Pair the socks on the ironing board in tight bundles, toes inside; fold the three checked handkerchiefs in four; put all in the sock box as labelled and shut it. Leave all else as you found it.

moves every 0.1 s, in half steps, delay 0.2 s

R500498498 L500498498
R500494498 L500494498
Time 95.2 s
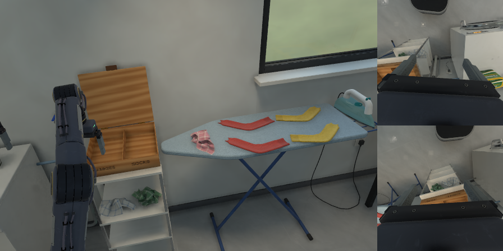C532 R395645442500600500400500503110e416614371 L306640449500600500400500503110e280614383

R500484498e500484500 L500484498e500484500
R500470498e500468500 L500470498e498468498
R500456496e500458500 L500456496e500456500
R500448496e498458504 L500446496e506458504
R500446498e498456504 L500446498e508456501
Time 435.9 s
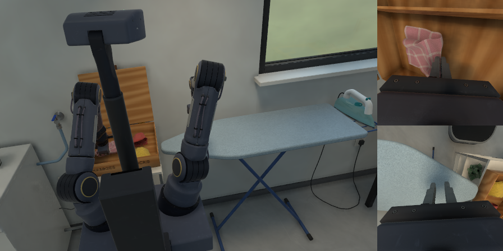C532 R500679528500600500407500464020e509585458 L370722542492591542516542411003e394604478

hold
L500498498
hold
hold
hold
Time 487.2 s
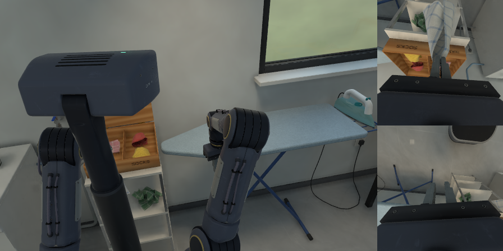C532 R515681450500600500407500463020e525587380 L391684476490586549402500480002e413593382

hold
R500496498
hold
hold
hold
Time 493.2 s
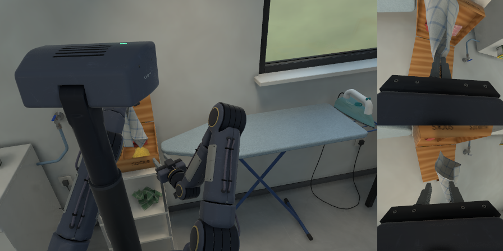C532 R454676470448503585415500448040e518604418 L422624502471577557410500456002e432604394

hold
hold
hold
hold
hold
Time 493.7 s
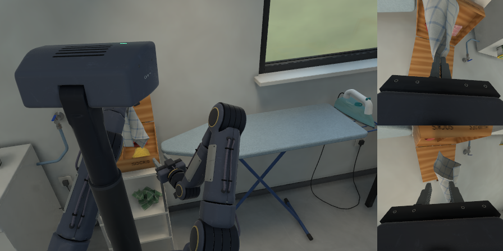C532 R454676470448503585415500448040e518604418 L422624502471577557410500456002e432604394

hold
hold
hold
hold
hold
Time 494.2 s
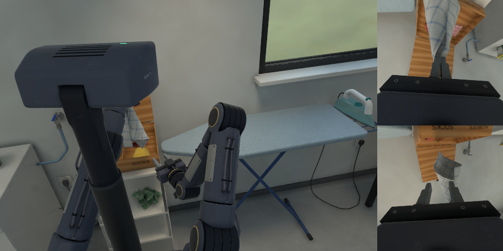C532 R454676470448503585415500448040e518604418 L422624502471577557410500456002e432604394

hold
hold
hold
hold
hold
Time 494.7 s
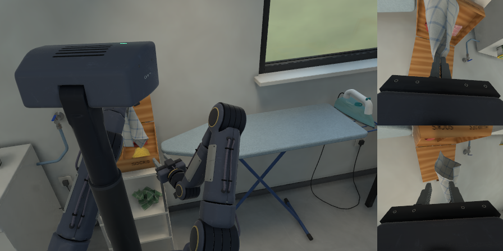C532 R454676470448503585415500448040e518604418 L422624502471577557410500456002e432604394

hold
hold
hold
hold
hold
hold
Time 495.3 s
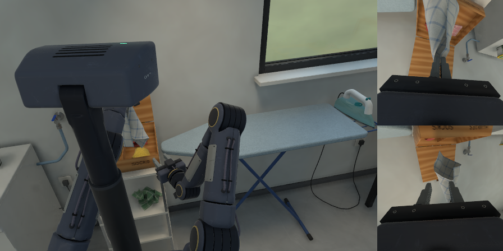C532 R454676470448503585415500448040e518604418 L422624502471577557410500456002e432604394

hold
hold
hold
R522510496500488500500 L502510476494502496500
R542522497500476500500 L508524453485504493500
R554528498500472500500 L512530445481506491500
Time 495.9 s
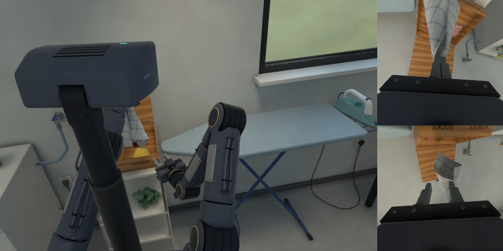C532 R454677470447503585415500447040e520604418 L422624501472577557410500456002e433603392

R550528500500472500500 L510532445479506492500
R544528501500472500500 L508532451479506492500
R540528501500472500500 L506530453479506492500
R536528501500470500500 L507532455481506491500
R530526502502470500500 L507532459481506491500
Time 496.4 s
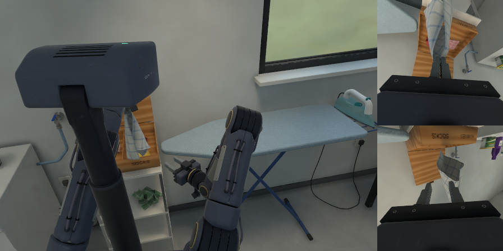C532 R467684470428503569431499428040e533609417 L425633488481587544408499461002e432598385

R522526502502472498500 L505534463479506492500
R516528501500472498500 L501534468479506492500
R508526501500472500500 L502534472479506492500e495506512
R506526502500472500500 L504534474479506492500e497510516
R504526504500472500500 L504536476479506494500
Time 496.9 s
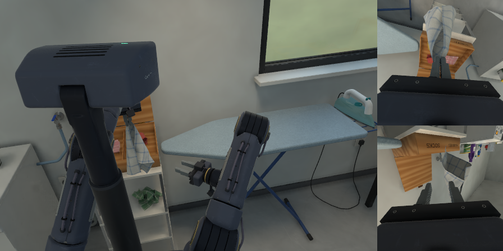C532 R474692471412504548452500412040e538616421 L427642479490595529406500466002e430596385

R502526506500472500500 L502536476479506494500
R501526510500472500500 L502536476477506494500
R499524512500472500500 L502538478477506494500
R499524514500474500500 L503538482479506494500
R499526516500474500500 L501538482479506494500
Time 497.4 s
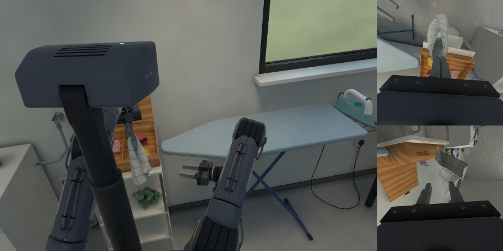C532 R475699474403504523477500403040e536627429 L428652474496599510404499472002e428599390

R497526518502472500500 L501538484479506494500
R496526520502472500500 L501540486479506494500
R494524523500474500500 L501540488477506494500
R494522521500476500500 L499536492479506494500
R495514512500484500500 L498522494488504497500
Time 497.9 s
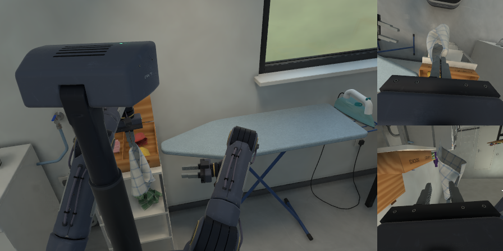C532 R475707479400503498502500400040e532641437 L429662470502600491403500477002e426605398

L498508496496502498500
hold
hold
hold
hold
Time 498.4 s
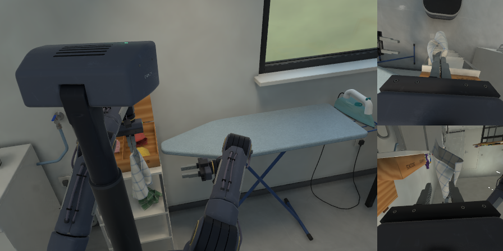C532 R475709481401503488512500401040e530646439 L429667469504598483402501480002e425608401

hold
hold
hold
hold
hold
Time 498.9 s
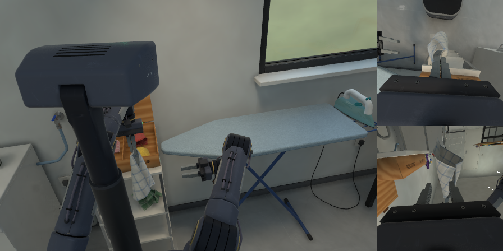C532 R475709481401503489511500401040e530646439 L429667470504598483402500480002e425608401

hold
hold
hold
hold
hold
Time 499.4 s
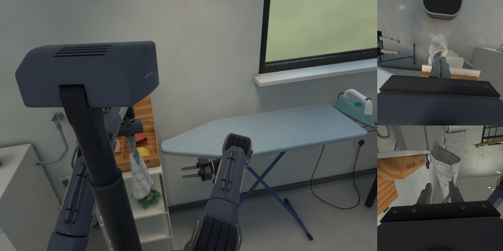C532 R475709481401503489511500401040e530646439 L429667470504598483402500480002e425608401

hold
hold
hold
hold
hold
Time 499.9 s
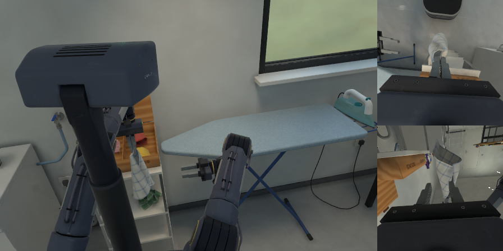C532 R475709481401503489511500401040e530646439 L429667470504598483402500480002e425608401

hold
hold
hold
hold
hold
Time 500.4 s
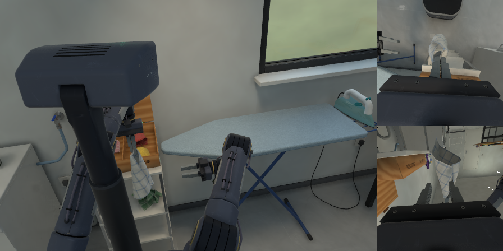C532 R475709481401503489511500401040e530646439 L429667470504598483402500480002e425608401

hold
hold
hold
hold
hold
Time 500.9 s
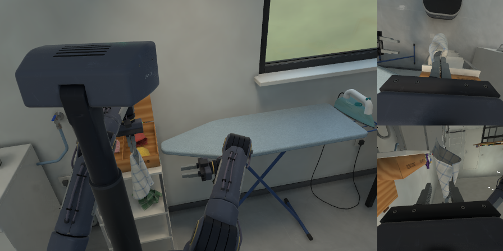C532 R475709481401503489511500401040e530646439 L429667470504598483402500480002e425608401

hold
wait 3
R491500493500500500492 L498494498510500503500
R483504489500498500500 L496488502520500504500
R481504485 L496484502524500504500
R481504487 L496486504524500504500
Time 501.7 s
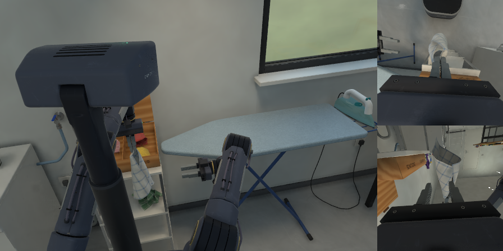C532 R474710481401503489511500401040e529646439 L429666470503599488402500480002e426605397

R479504488500498498500 L496488504525500506500
R479504488 L496486504525500506500
R481506487502498500500 L496486502524500504500e515480463
R481506487 L496486504524502504500e515482463
R479506488500498500500 L498486504525500506500e513482463
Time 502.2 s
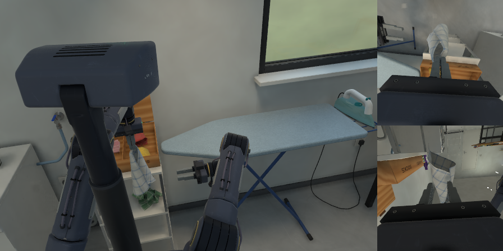C532 R469711478401504487513499401032e528645439 L428663472499600508402500480002e428598388

R479504488 L496486504525500506500
R481504487500498500500 L496488502525500506500
R481504487500498500500 L496486502524500504500
R479506488500498500500 L498486504524500504500
R481504487500498500500 L496488504522500504500
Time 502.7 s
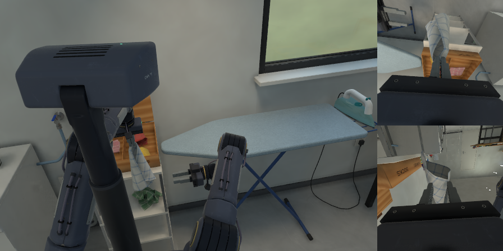C532 R464713475401503485515500401032e525646440 L428660473494595532402500480002e431592376

R487502491 L498492500514500503500
hold
L498498498
hold
hold
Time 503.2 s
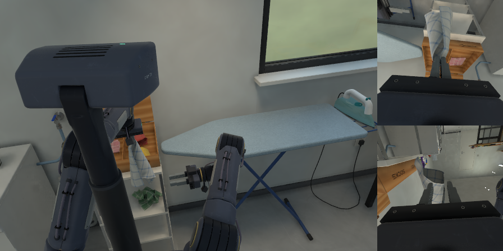C532 R461714474401503484516500401032e524646440 L428658474491590544402500480002e432591371

hold
hold
hold
hold
hold
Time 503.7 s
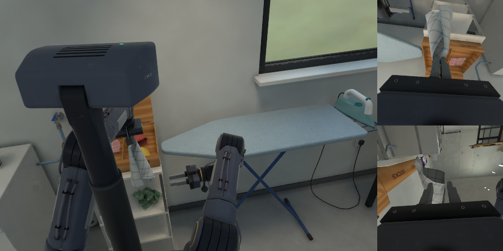C532 R461714474401503484516500401032e524646440 L427658474491590543402500480002e432591371

hold
hold
hold
R479490490502498498496
R461482483502498496500
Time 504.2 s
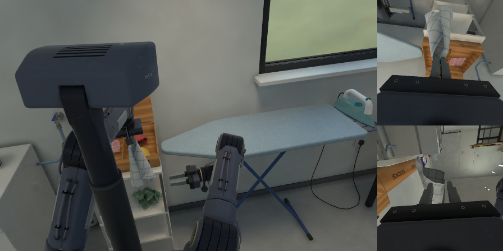C532 R461714474401503484516500401032e524646440 L427658474491590543402500480002e432591371

R452478480502498494500
R454480479502496494500
R458484481502496494500
R459486483
R461490485500498496500
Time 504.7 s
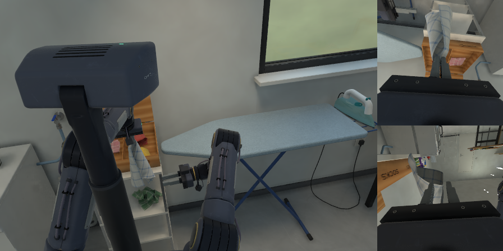C532 R451710470402507482518501402028e518639440 L427658474491590543402500480002e432591371

R463494487500496494500
R463496489
R465498491
R467498491
R469498490
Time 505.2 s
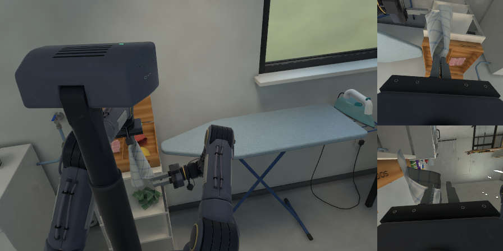C532 R441709467403511480521500402028e513636439 L427658474491590543402500480002e432591372

R469500490
R469500492
R473500492
R475500492
R477502494
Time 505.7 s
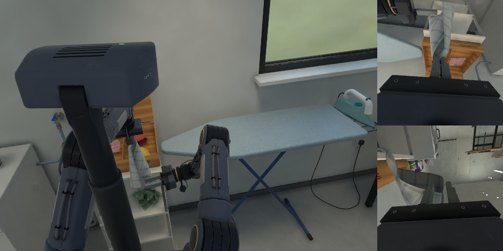C532 R433709465403511480521500402028e509636440 L427658474491590543402500480002e432591371

R480502496
R488500497
hold
hold
hold
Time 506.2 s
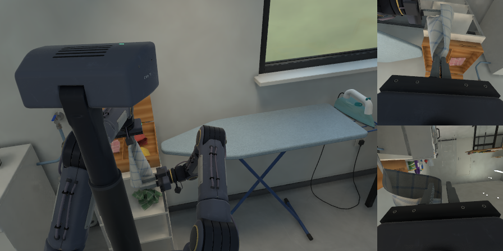C532 R429709464403511480521500402028e507636440 L427658474491590543402500480002e432591371

hold
hold
hold
hold
hold
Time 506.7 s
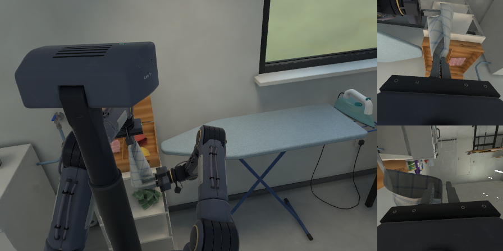C532 R429709464403511480520500402028e507636440 L427658474491590543402500480002e432591371

hold
hold
R500498498502500500492
hold
hold
hold
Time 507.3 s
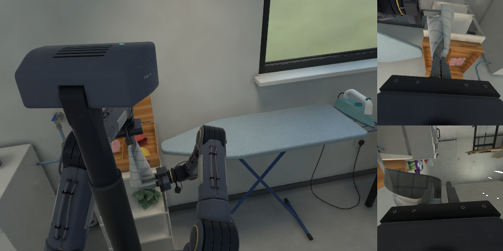C532 R429709464403511480520500402028e507636440 L427658474491590543402500480002e432591371

hold
hold
R498500496500500500493
hold
hold
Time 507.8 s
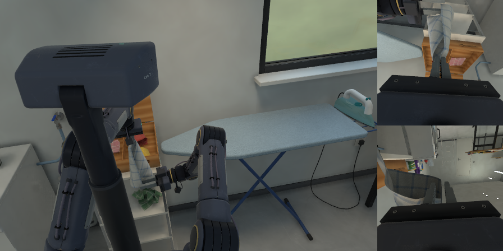C532 R429709464403511480520500402013e507636440 L427658474491590543402500480002e432591371

R500498498
R500498498500500500487
hold
hold
hold
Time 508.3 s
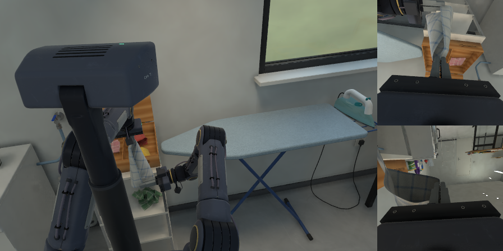C532 R429709464403511480520500402002e507636440 L427658474491590543402500480002e432591371

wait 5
R510492503502500494500 L496496496496494494500
R521486508503500486500 L492494497491486489500
R525484512503500484500 L488494497491482487500
R523484510503500484500 L488494497491482485500
R523482510503500484500 L488492497491482485500
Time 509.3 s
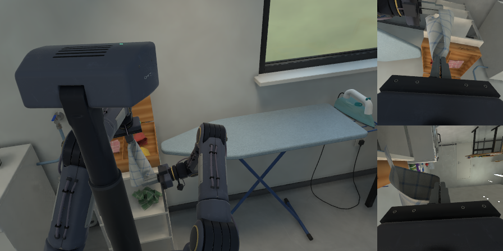C532 R432708466404517480520500402002e508633439 L426657474493592539404504473002e431591373

R523480510503500484500 L488492497491480485500
R523482510505500484500 L490494497491480485500
R521482508505500484500 L490494497491482485500
R521480508503500484500 L488494497489482485500
R521478508503500486500 L490492497491482485500
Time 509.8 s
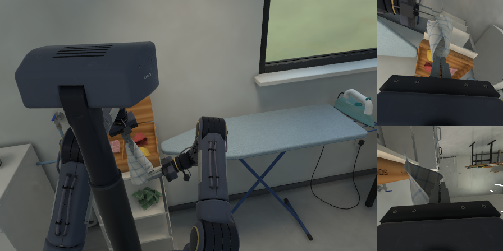C532 R439703469408534481520500402002e507622433 L423656474501596529412515455002e428592378

R521478510503500484500 L490494497491482485500
R521478508503500484500 L490494497491482485500
R519478507505500484500 L490494497491482487500
R519478507505500484500 L490494497491480487500
R519476507503500484500 L490492497491480485500
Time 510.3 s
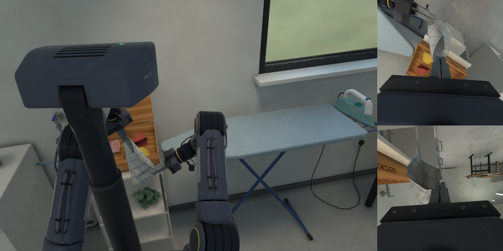C532 R444698472413547482520500402002e506614428 L421654474510597521423521439002e424594383

R519474509503500484500 L488492497491482485500
R517474507503500484500 L488494497491482485500
R515474507505500484500 L490494495491482485500
R515474507505500484500 L490494495491482485500
R515472507503500484500 L488492497491482485500
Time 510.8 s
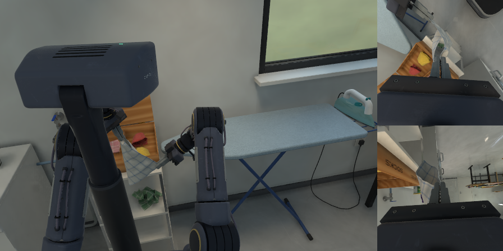C532 R449691474422560484520500402002e504607423 L418653474520597515438524425002e419595387

R512470505503500484500 L490492499491482485500
R511468507505500484500 L490494497489482485500
R513468507505500484500 L490494495489480485500e489510517
R512468505503500484500 L490494497491480485500
R512466505503500484500 L490494497491482487500
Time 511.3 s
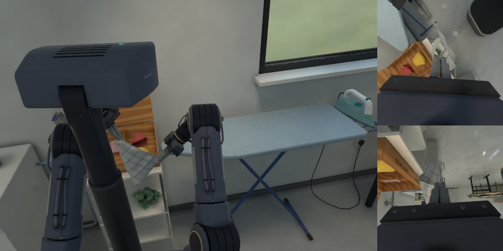C532 R453684477431572487520500402002e501602417 L415651473531595510456524414002e415597390

R510466505503500484500 L490494497491482487500
R508464505503500484500 L490494497491482485500
R506462504503500484500 L490494497491482485500
R504462506505500484500 L490492495491482485500
R502464504503500484500 L490492497491482485500
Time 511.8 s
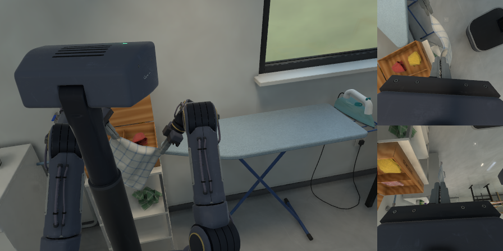C532 R456675479443581489519500402002e498598413 L413650473541591508474521406002e410598393

R500464504503500484500 L490494497491482487500
R498462504503500484500e469498490 L490494497491480487500
R498462504503500484500e459500491 L490492497491480485500
R496462502503500484500e457502491 L490492497491482485500
R498460502505500484500e459504493 L490494497491482485500
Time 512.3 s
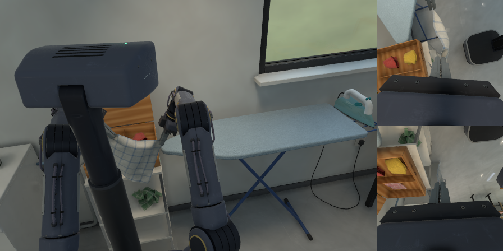C532 R456665481456589491519500402002e491596409 L410649473552585509493514401002e406598393

R498460502505500484500e459506495 L492494497491482485500
R498458504503500484500e460510497 L492494497491482485500
R496460504503498484500e460512501 L490494497491482487500
R496460502503500486500e470512504 L490494497491482487500
R496462500503500486500 L492492497491482487500
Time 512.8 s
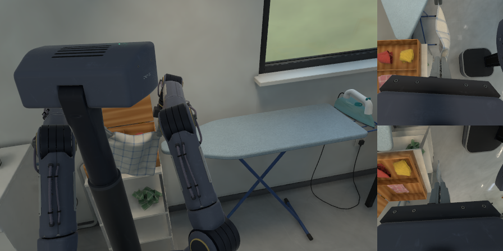C532 R455654482470595494520500402002e481598407 L407647473561578511511505401002e402598394

R498474500 L496494496495488490500
R498490498502500496500
L502500498500500500500
R502498498500500500500
hold
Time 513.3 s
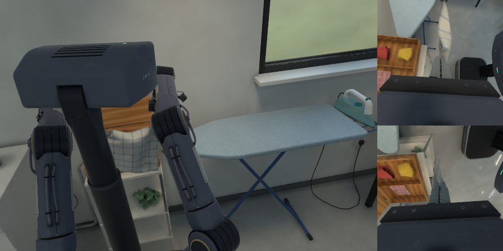C532 R454649482477597495520500402002e478599407 L406647473566574513520500402002e400598393

L500498498
hold
hold
R502500498
R504500498 L504498498
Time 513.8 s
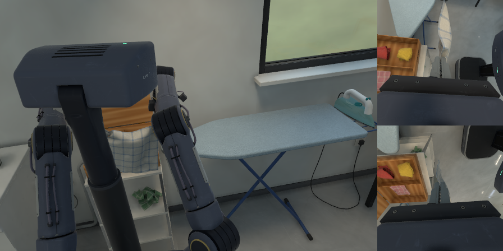C532 R454649483477597495520500402002e478599408 L406647473565574513520500402002e400598393

hold
hold
hold
hold
hold
